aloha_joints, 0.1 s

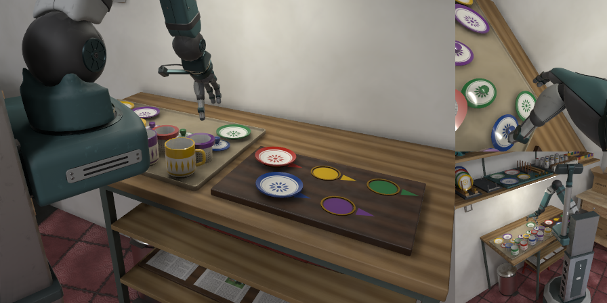R joints -30 35 124 -17 -11, 498 262 107, 10 -7 -99, 78 62 3, 96, tips 15 -20 119, 21 113 120, 4 113 121. Torso joints 734. Base. Camera -105 -607 484, 55 71 -44, 79 -61 0
[-0.522, 0.602, 2.156, -0.305, -0.189, 1.00, 0.015, -0.020, 0.119, 0.021, 0.113, 0.120, 0.004, 0.113, 0.121, 0.734, 0.000, 0.000, 0.000]

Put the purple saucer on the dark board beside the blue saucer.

[-0.628, 0.638, 2.074, -0.261, -0.172, 1.00, 0.015, -0.020, 0.119, 0.021, 0.112, 0.120, 0.004, 0.114, 0.120, 0.734, 0.000, 0.000, 0.000]
